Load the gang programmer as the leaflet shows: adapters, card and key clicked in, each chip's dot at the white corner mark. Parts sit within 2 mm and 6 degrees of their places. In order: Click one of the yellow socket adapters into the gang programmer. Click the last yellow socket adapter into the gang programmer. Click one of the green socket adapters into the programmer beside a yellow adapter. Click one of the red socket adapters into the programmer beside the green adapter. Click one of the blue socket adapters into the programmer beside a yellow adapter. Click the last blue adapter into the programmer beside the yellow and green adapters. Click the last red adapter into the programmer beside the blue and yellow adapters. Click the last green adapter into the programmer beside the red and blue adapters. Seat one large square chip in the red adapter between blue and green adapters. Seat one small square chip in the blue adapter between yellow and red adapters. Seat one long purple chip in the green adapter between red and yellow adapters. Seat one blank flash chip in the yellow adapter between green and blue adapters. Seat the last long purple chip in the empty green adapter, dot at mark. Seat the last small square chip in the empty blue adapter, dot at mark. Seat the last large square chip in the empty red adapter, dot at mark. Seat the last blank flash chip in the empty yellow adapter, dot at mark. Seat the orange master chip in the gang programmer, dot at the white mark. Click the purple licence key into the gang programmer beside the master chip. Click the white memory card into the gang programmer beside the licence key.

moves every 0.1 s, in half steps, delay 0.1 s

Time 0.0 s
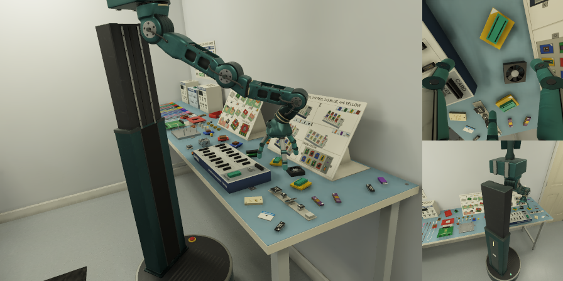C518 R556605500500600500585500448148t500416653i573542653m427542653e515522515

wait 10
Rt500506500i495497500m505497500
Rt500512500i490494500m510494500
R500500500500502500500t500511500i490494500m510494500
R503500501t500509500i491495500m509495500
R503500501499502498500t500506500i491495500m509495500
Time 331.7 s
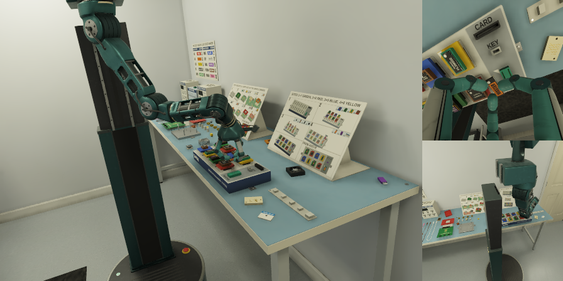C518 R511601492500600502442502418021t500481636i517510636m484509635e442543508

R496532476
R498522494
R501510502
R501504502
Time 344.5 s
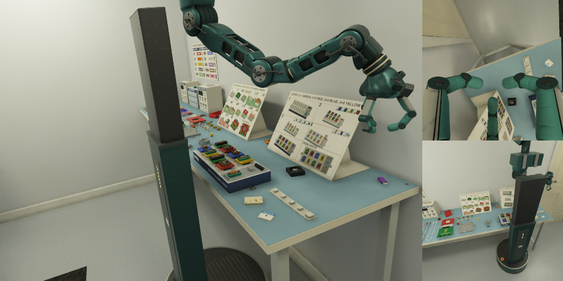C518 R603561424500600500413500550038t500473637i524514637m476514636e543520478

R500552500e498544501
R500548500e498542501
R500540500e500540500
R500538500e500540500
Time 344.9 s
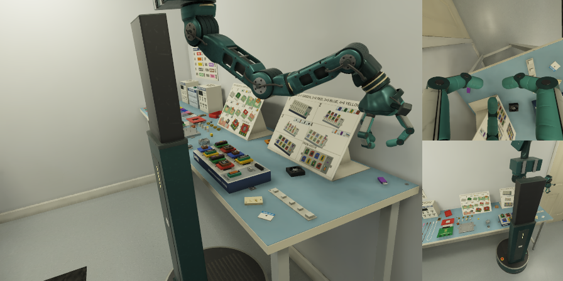C518 R603571423500600500413500550038t500473637i524514637m476514636e543529478

R500540500e500540500
R500540500e500540500
R500538500e500540500
R500540500e500542500
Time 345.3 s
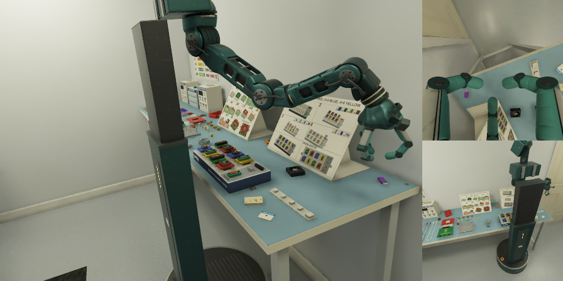C518 R604580423500600500413500550038t500473637i524514637m476514636e543538478

R500540500e500542500
R498540501e500542500
R500540500e500542500
R500544500e500544500
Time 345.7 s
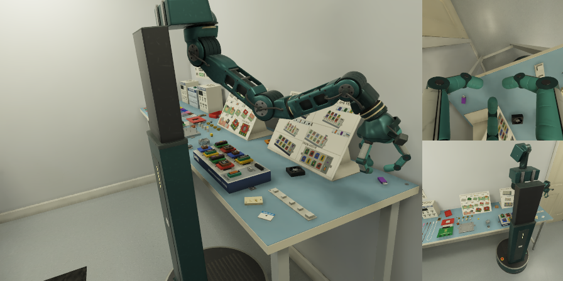C518 R603589423500600500413500550038t500473637i524514637m476514636e543547478

R501546502e500544500
R501542502e500542500
R500540500e500542500
R500540500e500542500
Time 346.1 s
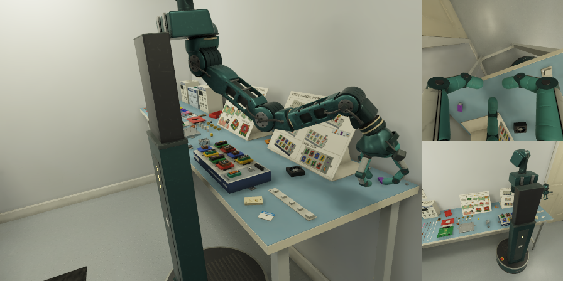C518 R604599423500600500413500550038t500473637i524514637m476514636e543557478

R500534500e500540500
R500526500e501536497
R500514500
hold
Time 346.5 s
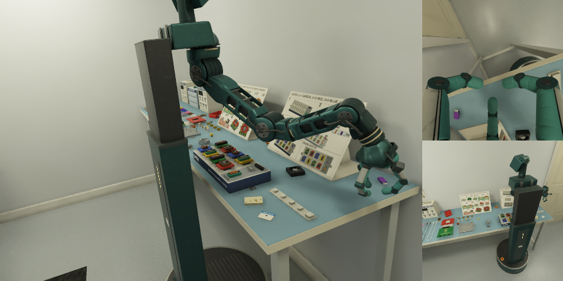C518 R604606423500600500413500550038t500473637i524514637m476514636e544565478

hold
R498502501
hold
hold
R503500503
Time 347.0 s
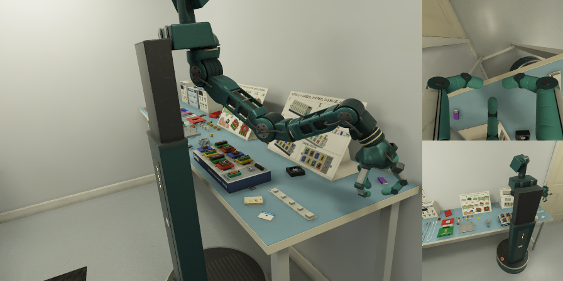C518 R603606423500600500413500550038t500473637i524514637m476514636e544566477

R510500511500498500500
R531496534500492500500
R554492558500484500500
R571494583500480500500
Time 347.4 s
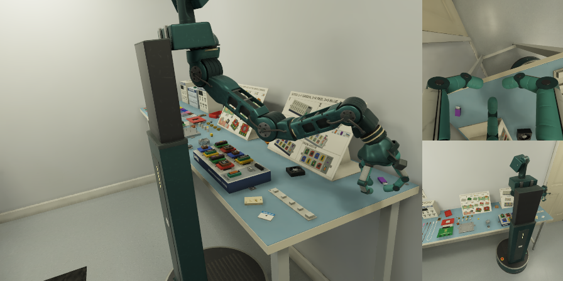C518 R608605428500600500411500546038t500473637i524514637m476514636e545566479

R580498601500478500500
R580504610500476500500
R573512608500476500500
R563528603500478500500
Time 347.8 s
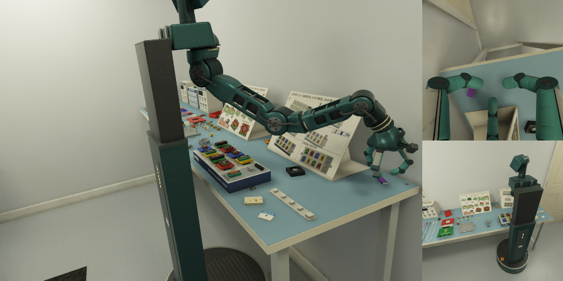C518 R626605450500600500405500530038t500473637i524514637m476514636e554564488

R550544590500480500500
R529552558500488500500
R510548528501496497500
R501536508501498497500
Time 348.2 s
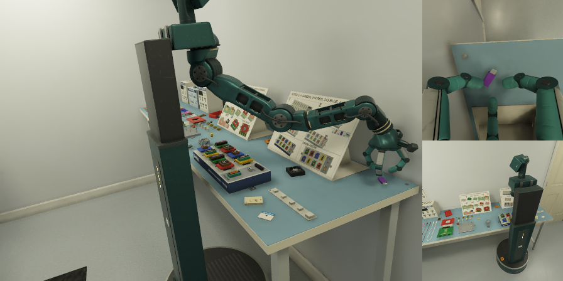C518 R635615466499600500402499518038t500473637i524514637m476514636e559564497

R500522500
hold
R500502500
hold
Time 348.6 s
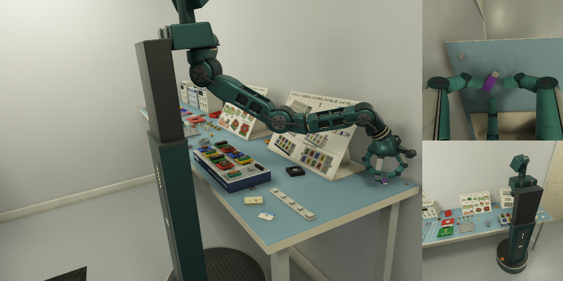C518 R635619467500600500402500518038t500473637i524514637m476514636e558566498

hold
hold
R499510498
R499518498
R500520500
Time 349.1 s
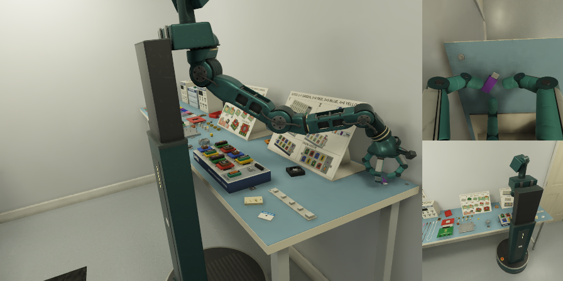C518 R635620467500600500402500518038t500473637i524514637m476514636e558566498

R502520499
R500512500
hold
hold
